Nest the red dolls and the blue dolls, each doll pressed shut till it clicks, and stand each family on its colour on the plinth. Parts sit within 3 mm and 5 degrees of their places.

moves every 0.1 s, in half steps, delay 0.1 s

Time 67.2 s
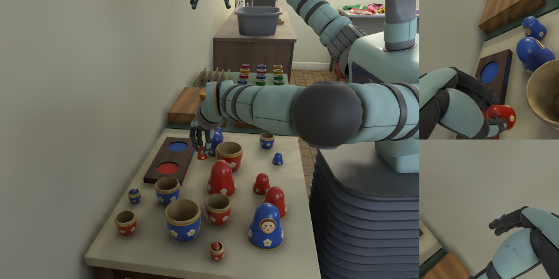C529 R501524498500600500400500501081t513490603i518589604m503590605e569513547 L494601429500600500559500419016t513475604i520447605m506447605e541540347

L510446423500494500500
L512474405500494500500
L513494397500496500500
L513506395500496500500
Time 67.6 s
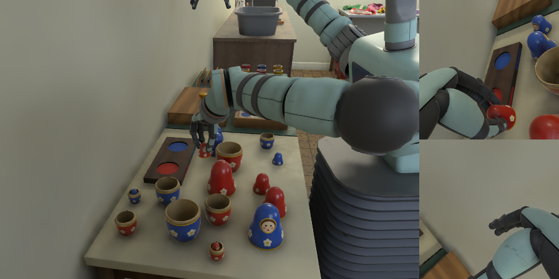C529 R501524497500600500400500501081t513490603i518589604m503590605e569513547 L496594410499600500562500422016t513475604i520447605m506447605e552538332

L513510395498494498500e555504442
L513510397498494498500e556504453
L513510397500494500500e555506458
L511510397500494500500
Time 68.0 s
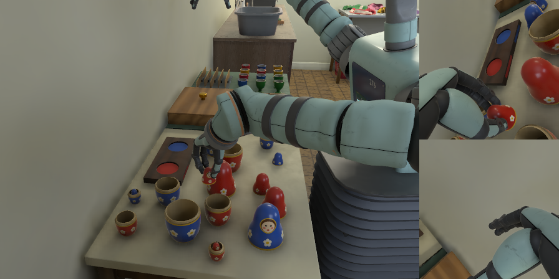C529 R501524497500600500400500501081t513490603i518589604m503590605e569513547 L498597386500600500566500425016t513475604i520447605m506447605e566539320

L511512397498494500500
L512516401498494500500
L512520417
L510522437500496500500
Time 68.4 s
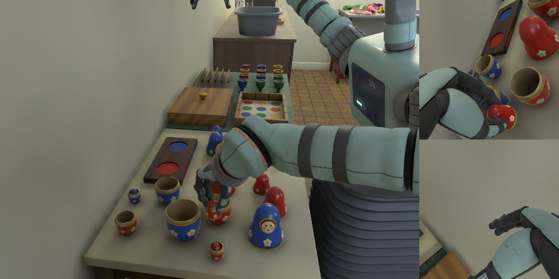C529 R501524497500600500400500501081t513490603i518589604m503590605e569513547 L500601367500600500568500427016t513475604i520447605m506447605e576540314

L505522460
L502520480498498500500
L501512492
L502504498
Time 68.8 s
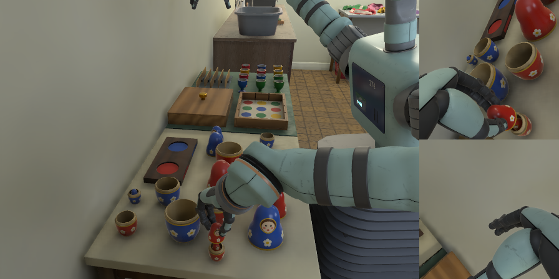C529 R501524497500600500400500501081t513490603i518589604m503590605e569513547 L501606359500600499570500428016t513475604i520447605m506447605e580542312

L504500500
hold
hold
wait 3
L501496504
